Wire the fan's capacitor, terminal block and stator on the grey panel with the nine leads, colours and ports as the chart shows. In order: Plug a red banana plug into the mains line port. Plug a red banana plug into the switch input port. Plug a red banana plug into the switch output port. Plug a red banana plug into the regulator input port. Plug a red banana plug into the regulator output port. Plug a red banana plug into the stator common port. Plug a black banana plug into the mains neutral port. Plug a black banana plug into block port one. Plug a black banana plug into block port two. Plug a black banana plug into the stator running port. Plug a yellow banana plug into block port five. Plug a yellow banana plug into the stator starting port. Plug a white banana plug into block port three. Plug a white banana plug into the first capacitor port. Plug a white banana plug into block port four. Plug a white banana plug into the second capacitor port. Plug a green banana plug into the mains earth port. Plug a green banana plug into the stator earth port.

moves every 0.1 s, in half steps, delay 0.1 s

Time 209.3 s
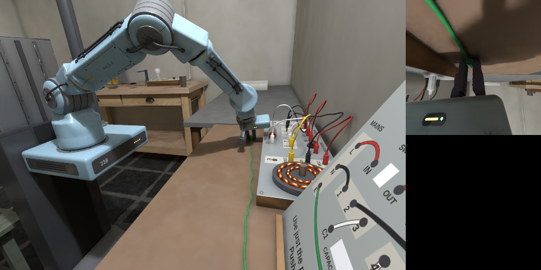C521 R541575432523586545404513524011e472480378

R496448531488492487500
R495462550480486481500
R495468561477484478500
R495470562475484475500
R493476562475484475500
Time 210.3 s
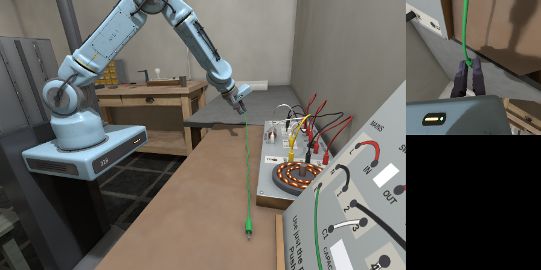C521 R538556461549584523416553486011e464452422

R492472564478480479500
R494472564478480479500
R495472562476478480500
R497474557475478481500
R501478546475478481500
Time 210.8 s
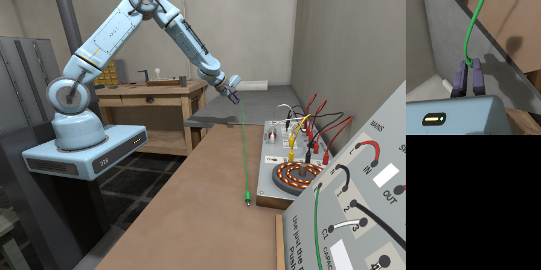C521 R536548478561577517433562458011e452448453

R507482537475478481500
R509486525474478483500
R513490516474478483500
R518492503474480483500
R522494494472480484500
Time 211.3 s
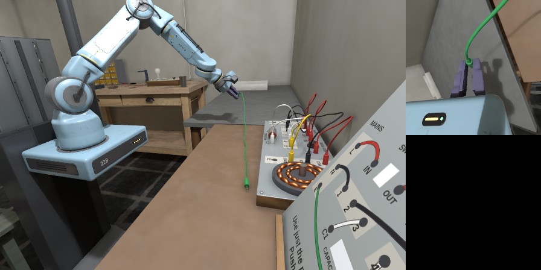C521 R538544485570570513456558431011e443452471

R528498483471480486500
R533502472471480486500
R535506460471482486500
R539506451469482486500
R541508445469484486500
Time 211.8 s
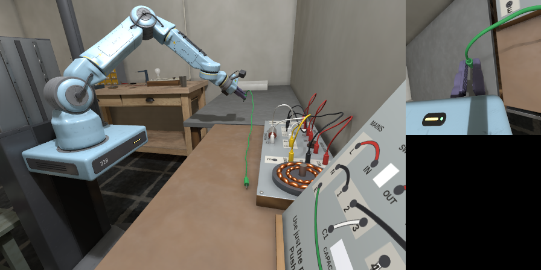C521 R547544478577563509477540411011e442461480

R546512439467486485500e526556521
R546512439469486486500e529560518
R545512436469486486500
R549514437467486485500
R554522440469488486500
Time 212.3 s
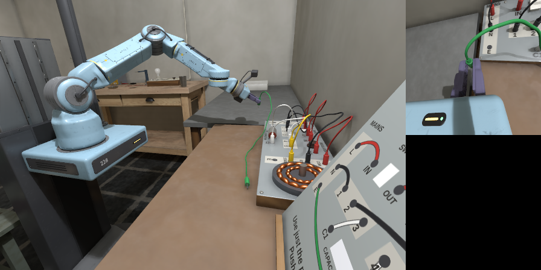C521 R559547462584554503495513401011e450476486

R556536456478492489500
R554548478490496494500
R535544494
R515530500
R504514501
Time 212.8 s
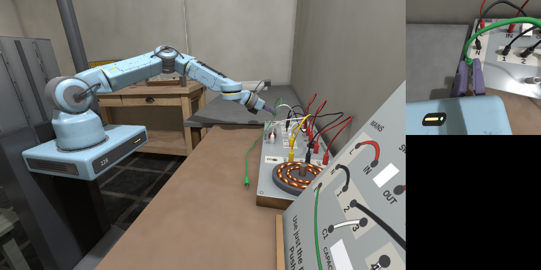C521 R572557454588548500500500400011e460496485

R502508501
R500504500
hold
hold
hold
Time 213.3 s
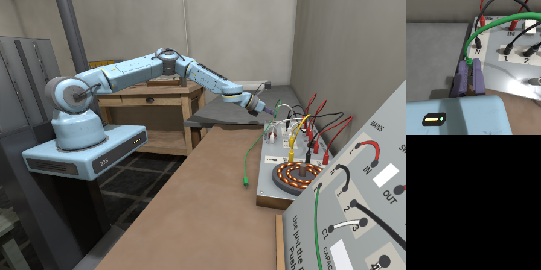C521 R572559454588548500500500400011e461499485

hold
hold
hold
hold
hold
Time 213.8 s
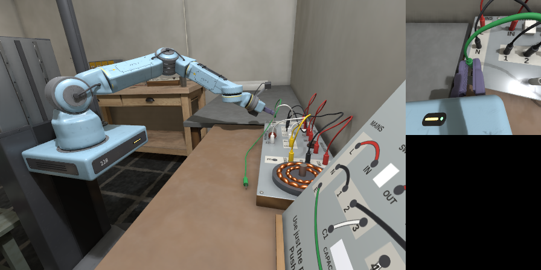C521 R572559454588548500500500400011e461499485

R502506501
R502512501
R502514501
R500512500
R500514500
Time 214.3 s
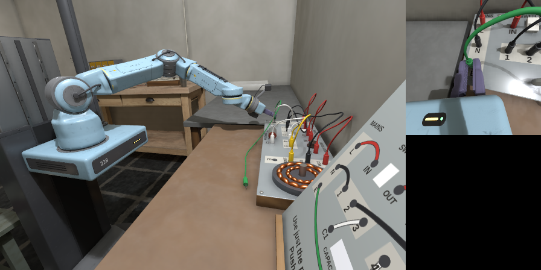C521 R572561454588548500500500400011e461500485

R500514500
hold
hold
hold
hold
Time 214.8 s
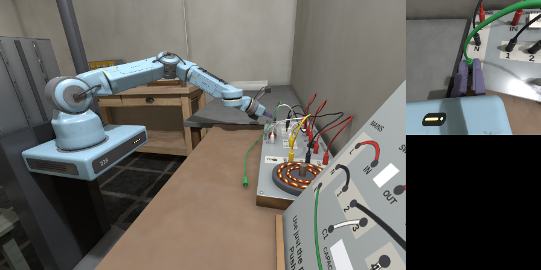C521 R572563454588548500500500400011e461503486

R500510500
R500518500
R500524500
R500528500
hold
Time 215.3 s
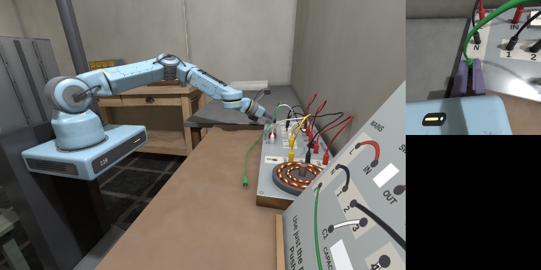C521 R572565454588547500500501400011e461505486

R499518502
hold
hold
R500512500
R500504500
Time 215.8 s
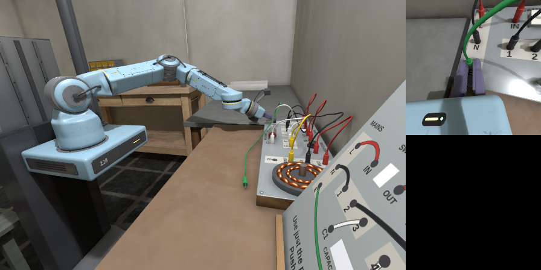C521 R572565454589546500500500400011e461506486

R500502500500500504500
R500498500
hold
hold
hold
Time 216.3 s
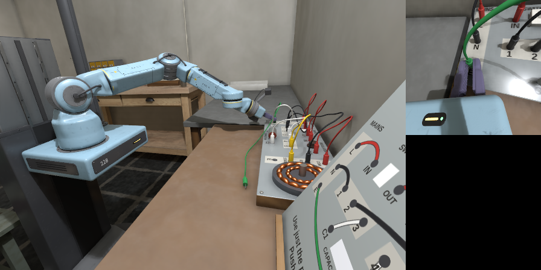C521 R572565454588548500500500400011e462504485

R499498502500500500510
hold
hold
hold
R489492500
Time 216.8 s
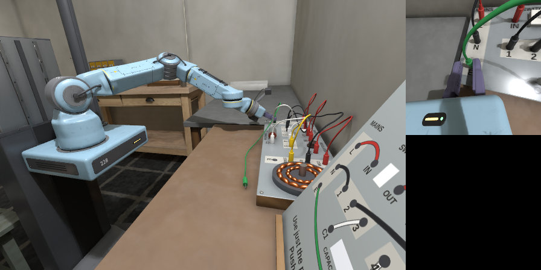C521 R572565454588548500500500400021e462503485

R473480498499498502500
R458468498495494507500
R451464500489488513500
R449462499482484519500
R449460499480482522500
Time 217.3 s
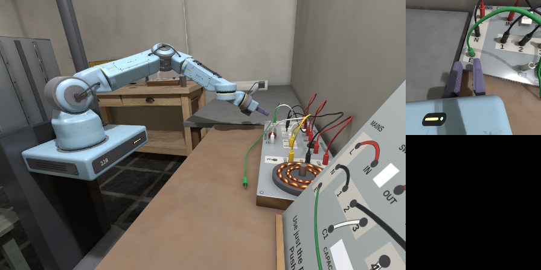C521 R563557454584554503507494400021e457494487

R452466490480482524500
R458476477478480523500
R464488462478480523500
R471498448480482524500
R474504436479480526500e518480466
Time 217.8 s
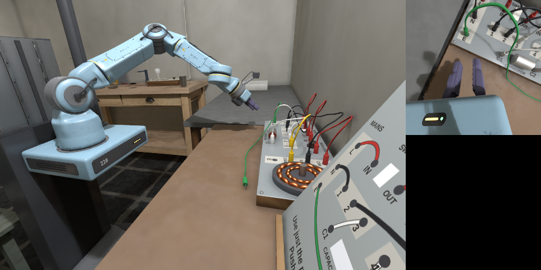C521 R551550448570571504527478406021e453476482

R475508432479480526500
R477510433480482524500
R479508429480482522500
R479510429480480524500
R478510431478480523500
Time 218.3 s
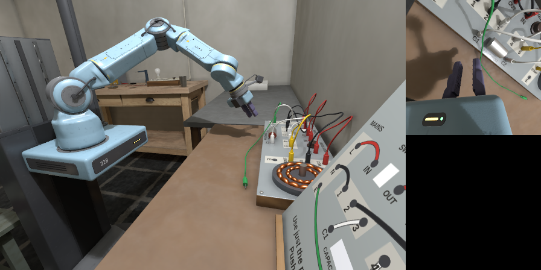C521 R545552429552585500550470419021e459472473

R477510433479482522500e524518484
R478508431480482522500e524520482
R478508431480480524500e525522480
R476508430480480524500
R478508431478482523500
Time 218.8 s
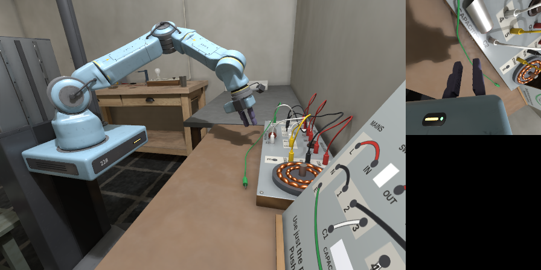C521 R538555410533594490571468437021e466477467

R478508431479482522500
R477506428480480522500
R477506428480480524500
R479508429478482523500
R478506431478482523500
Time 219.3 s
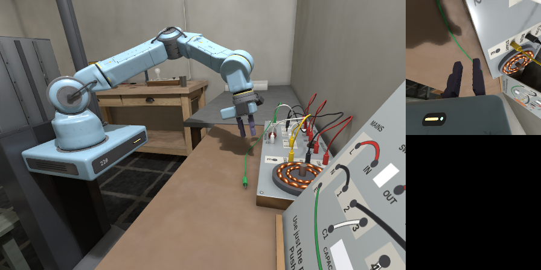C521 R532557390515596475587475458021e472483461

R478506431479480522500e521538485
R478508431480480522500e521542485
R478512431478482523500
R481516434479482522500
R481522439480482522500
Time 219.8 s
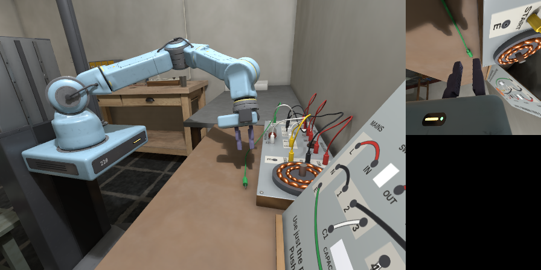C521 R526559371501591458597489479021e478493456

R484522448484484519500
R487518463486488514500
R492512477490492509500
R496508488494496504500
hold
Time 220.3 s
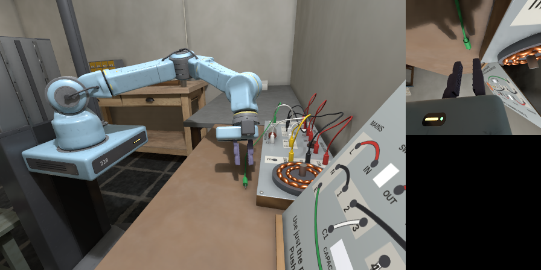C521 R523564360495584446600501491021e481503453

R501502498
R500500500500500500500
hold
R500500500
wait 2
R501514498500506500500
R500528496500510500500
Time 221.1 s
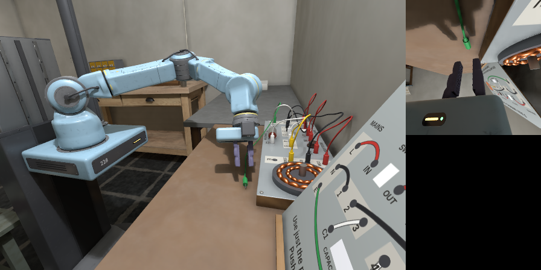C521 R523565359495584446600501491021e481504453

R500534496500510500500
R499532497500510500500
R498532499
R497528501
R497516501
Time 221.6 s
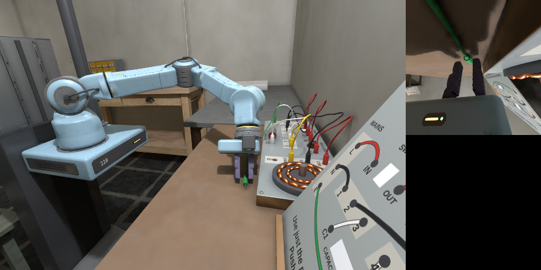C521 R523573359490584446599501483021e483510451

hold
R500500500
R500500500500500500479
hold
R500502500
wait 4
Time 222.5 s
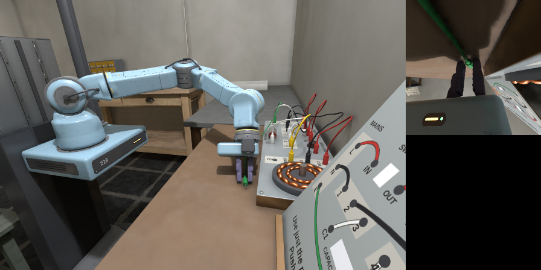C521 R522575359490584446599501483012e483511451

hold
hold
hold
R500478500501502498500
R501456503502506494500
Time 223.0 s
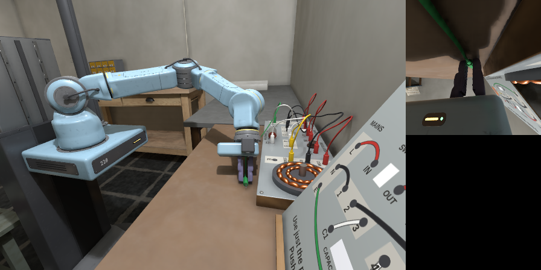C521 R522575359490584446599501483011e483511451

R502454505508512486500
R506470507513518479500e497458490
R506480507516522476500e499464487
R507486509517522474500e496462488
R507488509515522474500
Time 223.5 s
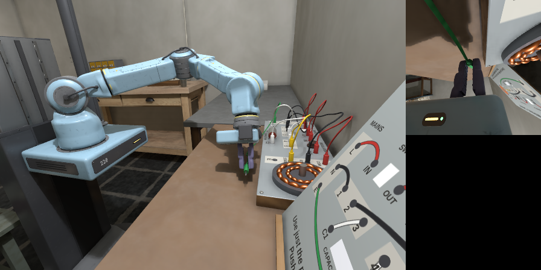C521 R523566360496589455595489470011e482501450

R507488509515522474500
R508486507517522474500
R508486507517522474500
R507488509514522475500
R509488510514522475500
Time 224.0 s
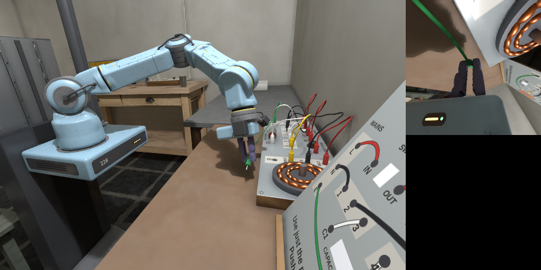C521 R526562363511594468581473448011e481490446

R508486507517522474500
R508484507517522474500
R508486507515522474500
R508486507515520474500
R508486507514520475500
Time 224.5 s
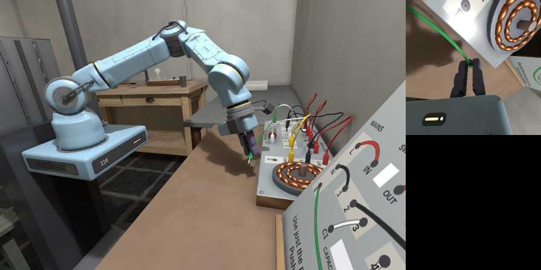C521 R528558365528593477560465428011e478480443

R508486507514522475500
R509488510517522474500
R508486507517522474500
R510486508515522474500e491480496
R509488510515522474500e491484501
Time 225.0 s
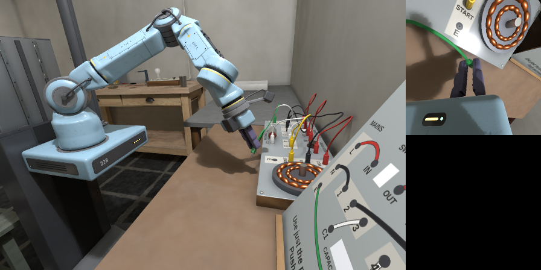C521 R530555367546587483534465413011e475471440

R509490510514522475500
R510490508514522475500
R509490510515522474500
R511490511517522474500
R511492511515520474500
